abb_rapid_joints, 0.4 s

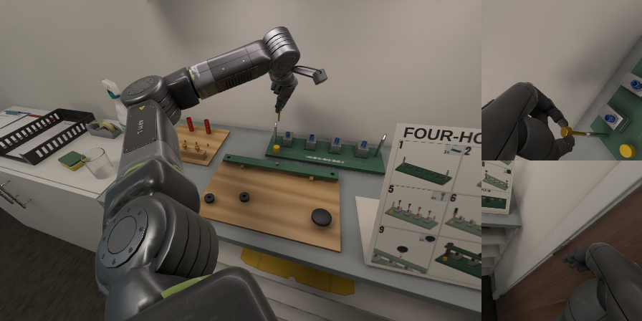R joints 118 82 -64 120 -85 102 -142, 347 -363 312, 0 0 -100, 100 0 0, 96, tips 15 -12 123, 21 106 124, 4 106 125, -13 107 122, -28 104 102. L joints 119 83 -102 97 60 -83 37, 452 576 166, -13 22 -97, -87 -50 1, 4, tips 15 -33 124, 16 -59 125, 7 -45 63, -10 -43 56, -22 -42 51. Torso joints 247. Base. Head 62 39. Camera 71 76 493, 31 69 -66, 88 -47 -7
T_ROB_R: MoveAbsJ [118.3,82.1,-63.6,120.2,-84.9,102.2,-141.8], vmax, fine, tool0;
T_ROB_R: g_MoveTo 96.0;
T_ROB_R: Set_thumb [15.0,-12.0,123.1];
T_ROB_R: Set_index [21.1,105.6,124.2];
T_ROB_R: Set_middle [4.0,106.2,125.3];
T_ROB_R: Set_ring [-12.5,106.7,121.6];
T_ROB_R: Set_little [-28.2,104.4,102.2];
T_ROB_L: MoveAbsJ [119.2,83.1,-101.9,97.1,59.8,-83.2,37.3], vmax, fine, tool0;
T_ROB_L: g_MoveTo 4.1;
T_ROB_L: Set_thumb [15.5,-33.0,124.0];
T_ROB_L: Set_index [15.7,-59.1,125.4];
T_ROB_L: Set_middle [6.6,-45.1,62.7];
T_ROB_L: Set_ring [-9.7,-42.9,55.7];
T_ROB_L: Set_little [-21.7,-41.6,51.2];
Set_torso [246.8];
Set_base [0.0,0.0,0.0];
Set_head [62.2,39.2];

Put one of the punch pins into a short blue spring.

T_ROB_R: MoveAbsJ [116.7,81.9,-61.8,120.1,-85.0,102.6,-141.7], vmax, fine, tool0;
T_ROB_L: MoveAbsJ [120.0,78.9,-110.4,95.2,59.8,-76.0,41.7], vmax, fine, tool0;
T_ROB_L: g_MoveTo 0.0;
T_ROB_L: Set_thumb [16.4,-42.3,120.9];
T_ROB_L: Set_index [17.0,-49.9,122.1];
T_ROB_L: Set_middle [6.6,-45.1,62.6];
T_ROB_L: Set_ring [-9.9,-42.3,55.9];
T_ROB_L: Set_little [-21.3,-41.6,51.2];
Set_base [-0.1,0.1,0.0];
Set_head [62.0,39.1];
